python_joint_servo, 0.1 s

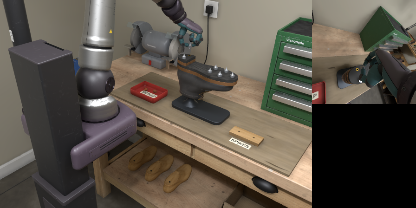R joints -15 16 -8 102 -38 42 71, 561 -2 273, 0 0 -100, 77 -64 0, 4, tips 18 33 106, 19 59 108, 6 45 63, -10 43 56, -22 42 51. Torso joints 774. Base. Camera -453 -669 727, 66 55 -51, 65 -76 1
arm.servo_j([-0.258, 0.285, -0.137, 1.775, -0.659, 0.733, 1.248])
arm.gripper.move(0.004)
arm.move_thumb(0.018, 0.033, 0.106)
arm.move_index(0.019, 0.059, 0.108)
arm.move_middle(0.006, 0.045, 0.063)
arm.move_ring(-0.010, 0.043, 0.056)
arm.move_little(-0.022, 0.042, 0.051)
torso.move(0.774)
base.move(0.000, 0.000, 0.000)

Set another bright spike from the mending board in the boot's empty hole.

arm.servo_j([-0.264, 0.291, -0.137, 1.779, -0.664, 0.726, 1.261])
arm.gripper.move(0.000)
arm.move_thumb(0.019, 0.040, 0.103)
arm.move_index(0.020, 0.050, 0.103)
arm.move_little(-0.021, 0.041, 0.051)
